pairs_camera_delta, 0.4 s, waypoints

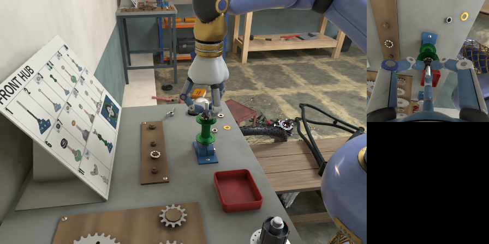R 58 -22 652, 1 85 53, 98 10 -19, 13, tips 0 -15 131, 13 7 132, -12 8 132. Base. Camera 451, -1 -85 -53

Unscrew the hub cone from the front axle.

position x=+0 y=+1 z=+0 rotation rx=+0.6 ry=+47.6 rz=+29.5 grip=+14 thumb thumb_x=+0 thumb_y=-6 thumb_z=+1 index index_x=+8 index_y=+5 index_z=+0 middle middle_x=-7 middle_y=+4 middle_z=+0 | base forward=+0 left=+0 turn_left=+0.0
